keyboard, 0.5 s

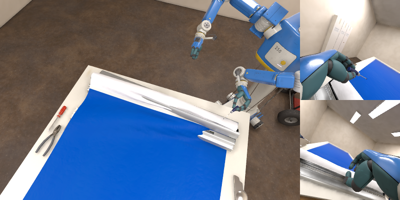R 314 918 865, -10 81 -58, -53 -54 -66, 2, tips 18 34 106, 18 60 108, 7 43 74. L 514 943 538, -67 34 -66, -68 8 73, 4, tips 15 -39 123, 25 -60 126, 6 -56 125. Base. Camera 1161, 3 85 52, 100 -4 0

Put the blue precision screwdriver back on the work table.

R> a1 w1 L> a1 w1 x4 B 16 -58 1.7
